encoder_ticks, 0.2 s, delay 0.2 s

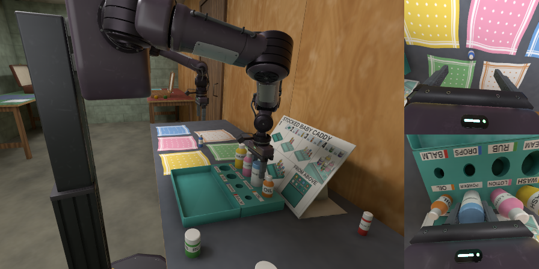R joints 77 23 -110 70 -62 -3 148, 526 -145 95, 0 0 -100, 18 98 0, 49. L joints 96 53 -120 75 -66 10 102, 532 400 202, 0 0 -100, 19 98 0, 110. Torso joints 865. Base. Camera 2 -699 493, 42 85 -32, 90 -44 1
2925,2312,792,2841,1342,2014,3736,49,3139,2651,687,2898,1293,2160,3211,110,865,0,0,2048

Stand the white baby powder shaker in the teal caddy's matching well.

2911,2303,789,2821,1353,2013,3727,44,3138,2650,687,2898,1293,2160,3211,110,865,0,0,2048
